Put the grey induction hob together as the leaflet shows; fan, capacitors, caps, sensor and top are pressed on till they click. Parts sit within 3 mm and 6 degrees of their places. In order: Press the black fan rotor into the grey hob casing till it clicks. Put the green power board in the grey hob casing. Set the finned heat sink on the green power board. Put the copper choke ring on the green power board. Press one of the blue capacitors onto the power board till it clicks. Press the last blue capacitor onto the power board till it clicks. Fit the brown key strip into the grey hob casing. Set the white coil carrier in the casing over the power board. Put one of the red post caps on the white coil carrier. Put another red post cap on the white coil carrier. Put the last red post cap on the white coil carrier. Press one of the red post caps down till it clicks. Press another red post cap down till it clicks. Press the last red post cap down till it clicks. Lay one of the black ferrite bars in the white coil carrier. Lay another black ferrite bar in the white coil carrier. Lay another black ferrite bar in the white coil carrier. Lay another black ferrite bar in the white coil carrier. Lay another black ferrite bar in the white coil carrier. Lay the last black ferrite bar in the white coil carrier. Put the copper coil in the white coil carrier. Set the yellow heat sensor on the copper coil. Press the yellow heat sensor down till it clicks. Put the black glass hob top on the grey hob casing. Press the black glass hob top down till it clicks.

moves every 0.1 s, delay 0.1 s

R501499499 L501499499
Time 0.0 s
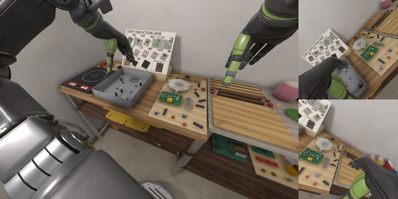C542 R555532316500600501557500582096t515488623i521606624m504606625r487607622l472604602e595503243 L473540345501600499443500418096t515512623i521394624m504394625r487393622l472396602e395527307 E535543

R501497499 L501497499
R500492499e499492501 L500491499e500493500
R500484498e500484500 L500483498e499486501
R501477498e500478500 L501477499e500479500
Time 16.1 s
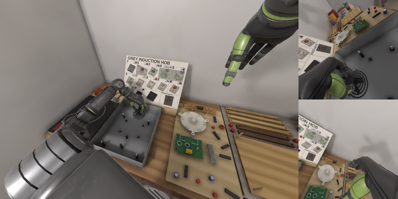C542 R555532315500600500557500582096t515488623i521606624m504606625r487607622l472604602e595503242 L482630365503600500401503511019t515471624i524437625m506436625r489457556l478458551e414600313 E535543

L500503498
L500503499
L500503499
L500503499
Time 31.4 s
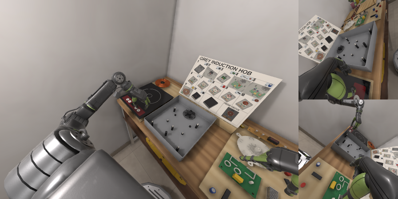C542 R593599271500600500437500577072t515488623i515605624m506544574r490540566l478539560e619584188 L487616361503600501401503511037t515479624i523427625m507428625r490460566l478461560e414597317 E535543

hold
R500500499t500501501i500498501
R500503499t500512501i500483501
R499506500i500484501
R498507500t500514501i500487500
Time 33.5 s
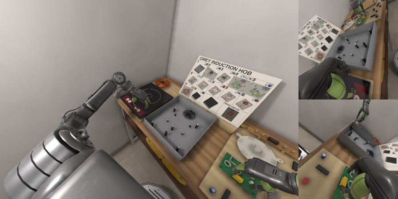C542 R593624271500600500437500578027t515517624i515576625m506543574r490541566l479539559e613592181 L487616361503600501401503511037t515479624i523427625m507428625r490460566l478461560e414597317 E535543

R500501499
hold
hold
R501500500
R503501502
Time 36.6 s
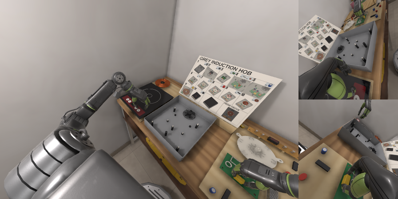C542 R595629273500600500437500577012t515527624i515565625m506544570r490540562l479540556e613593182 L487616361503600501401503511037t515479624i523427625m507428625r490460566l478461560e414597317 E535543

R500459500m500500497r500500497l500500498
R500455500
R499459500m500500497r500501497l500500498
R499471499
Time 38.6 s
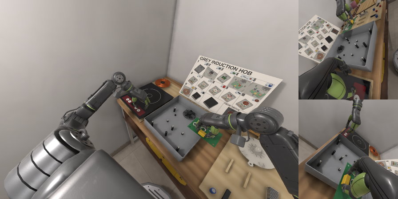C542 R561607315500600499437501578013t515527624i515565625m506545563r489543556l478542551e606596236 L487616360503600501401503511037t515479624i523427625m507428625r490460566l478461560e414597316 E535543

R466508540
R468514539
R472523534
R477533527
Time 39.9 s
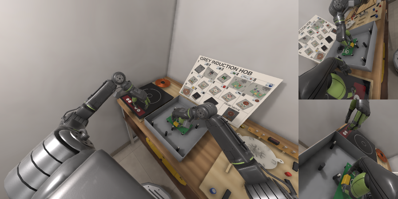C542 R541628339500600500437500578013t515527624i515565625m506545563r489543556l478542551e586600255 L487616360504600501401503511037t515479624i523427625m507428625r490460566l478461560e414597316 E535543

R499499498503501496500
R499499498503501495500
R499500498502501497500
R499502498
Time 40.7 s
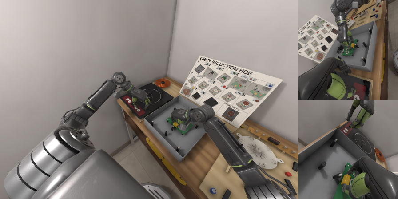C542 R540630339506600504438501579013t515527624i515565625m506545563r489543556l478542551e586601254 L487616360504600501401503511037t515479624i523427625m507428625r490460566l478461560e414597316 E535543

R501503499501500499500
R501502499
R500501498
R500501498500500500500
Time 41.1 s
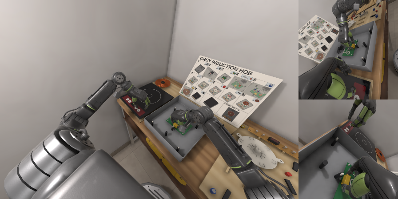C542 R540632339506600504438501579013t515527624i515565625m506545563r489543556l478542551e586602253 L487616360504600501401503511037t515479624i523427625m507428625r490460566l478461560e414597316 E535543

R500501499
R500501499
R500502498
R500503498
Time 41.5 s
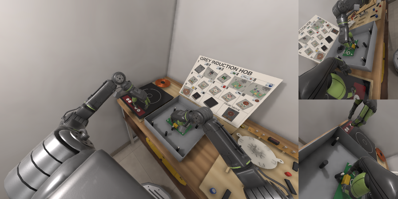C542 R540633339506600504438500579013t515527624i515565625m506545563r489543556l478542551e586602253 L487616360504600501401503511037t515479624i523427625m507428625r490460566l478461560e414597316 E535543

R501498499
hold
R500499499
hold
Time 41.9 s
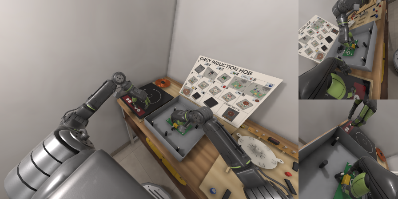C542 R540632339506600504438501579013t515527624i515565625m506545563r489543556l478542551e586602253 L487616360504600501401503511037t515479624i523427625m507428625r490460566l478461560e414597316 E535543

hold
hold
E491503
E467513
E435525
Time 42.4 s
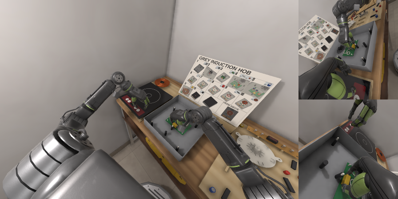C543 R536632341506600504435501576013t515527624i515565625m506545563r489543556l478542551e585602257 L482616360504600501400503507037t515479624i523427625m507428625r490460566l478461560e411597313 E532543

E408536
E397540
E407536
E436524
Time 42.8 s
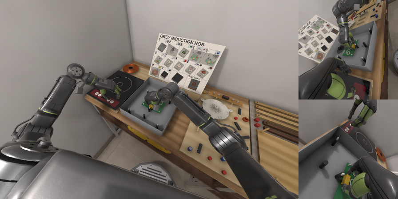C551 R496630348504600506413501550013t515527624i515565625m506545563r489543556l478542551e571599286 L439614348503600502404503473037t515479624i523427625m507428625r490460566l478461560e388594279 E512551

hold
Rt502534485
hold
hold
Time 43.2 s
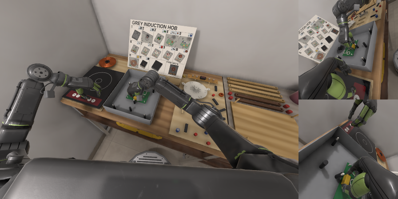C555 R477629347503600507406501535013t515527624i515565625m506545563r489543556l478542551e561598298 L421613337502600503410503457037t515479624i523427625m507428625r490460566l478461560e382593261 E503555

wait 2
Rt503530489i505472488
Rt501513497i502488497
Rt500499500i500501500
Rt499497500i498503500
Rt499496500i499504500
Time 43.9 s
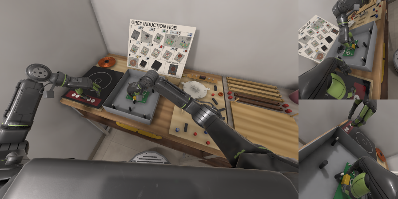C555 R477629347503600507406501535014t515526624i516566625m506545563r489543556l478542551e561598298 L421613337502600503410503457037t515479624i523427625m507428625r490460566l478461560e382593261 E503555

Rt500491500i500509500m500499504r500500503l501498502
Rt500493500m500498507r500499504l500499503
Rt500496500i500505500m500499509r501497505l501498505
Rr500498506l500499503
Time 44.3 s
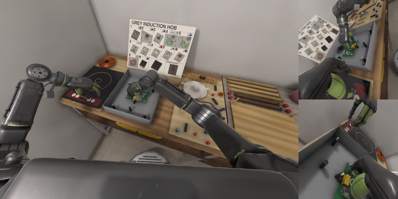C555 R477629347503600507406501534026t515518624i515575626m506543568r490542559l478541553e561598298 L421613337502600503410503457037t515479624i523427625m507428625r490460566l478461560e382593261 E503555

R501498499m500501505r500500504
R501497499r500501503l500500502
R502489499r500500502
R503479498t501501500
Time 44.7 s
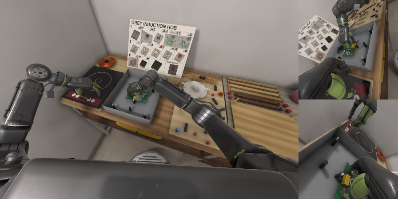C555 R477628347503600507406501534027t514518624i515576625m506544574r490541564l478540557e561598299 L421613337502600503410503457037t515479624i523427625m507428625r490460566l478461560e382593261 E503555

R514470496r500499501l501500502
R528466492499499501500r500500501
R542472488499498501500
R550481486499498500500l500499501
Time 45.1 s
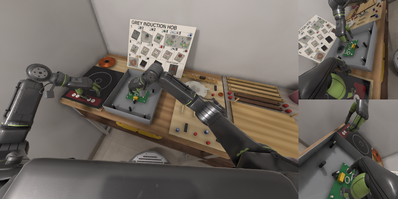C555 R483617345503600507406500534026t515518624i515576626m506544574r490540565l479540558e567595300 L421613337502600503410503457037t515479624i523427625m507428625r490460566l478461560e382593261 E503555

R553489485499498500500
R554494485499498500500
R554498485498498500500
R554499485498498500500
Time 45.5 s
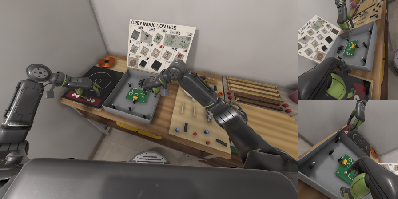C555 R504612340502600506405500531026t515518624i515576626m506544574r490540566l478539559e585595294 L421613337502600503410503457037t515479624i523427625m507428625r490460566l478461560e382593261 E503555

R555499485499498500500
R555499484499498500500
R554500484498498500500
R554500485498498500500
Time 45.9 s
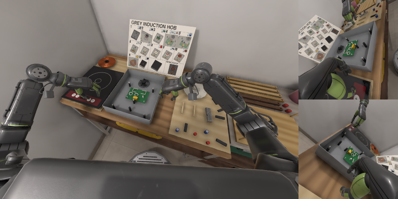C555 R530612332501600505404500528026t515518624i515576626m506544574r490540566l478539559e607592278 L421613337502600503410503457037t515479624i523427625m507428625r490460566l478461560e382593261 E503555

R554499486499498501500
R554499485499498501500
R554500485499498500500
R554501485499498500500
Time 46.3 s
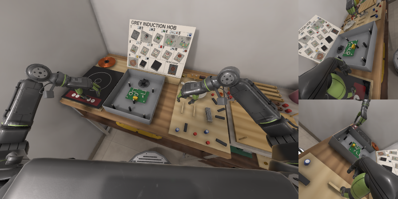C555 R553612326500600503403499525026t515518624i515576626m506544574r490540566l478539559e621585262 L421613337502600503410503457037t515479624i523427625m507428625r490460566l478461560e382593261 E503555

R554503485499498500500
R554506485499498500500
R550511485499498500500
R546518487499498499500
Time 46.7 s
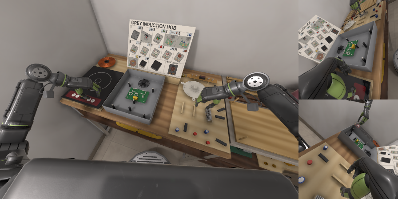C555 R574613321499600503403499523026t515518624i515576626m506544574r490540566l478539559e628577250 L421613337502600503410503457037t515479624i523427625m507428625r490460566l478461560e381593262 E503555

R532523491499499499500
R515524495
R505516497
R500506498
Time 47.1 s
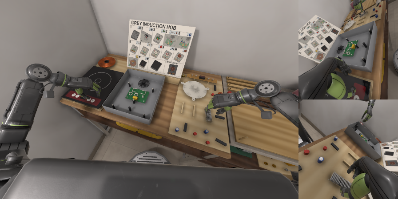C555 R587623317500600501402499521026t515518624i515576625m506544574r490540566l478539559e630572243 L421613337502600503410503457037t515479624i523427625m507428625r490460566l478461560e381593262 E503555

R499500499
hold
R500499499
hold
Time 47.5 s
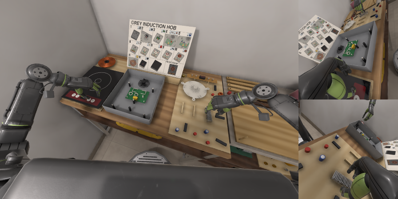C555 R588624317500600501402500521026t515518624i515576626m506544574r490540566l478539559e630573243 L421613337502600503410503457037t515479624i523427625m507428625r490460566l478461560e381593262 E503555

R500500500t500502500i500497500
R500502501499499500500t500507499i501492499m500500499r500500499l501500499
R500505502t500502500i500497500m499500500r500499500l501500500
R500510502t500499500i500501500r500500501
R500512500m500500501r500500501
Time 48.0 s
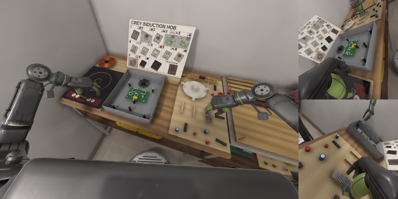C555 R588626318500600500402500520019t515523624i516570625m506544573r490540565l479539559e630574244 L421613337502600503410503457037t515479624i523427625m507428625r490460566l478461560e381593262 E503555

R500509499
R500505498
hold
R500500499
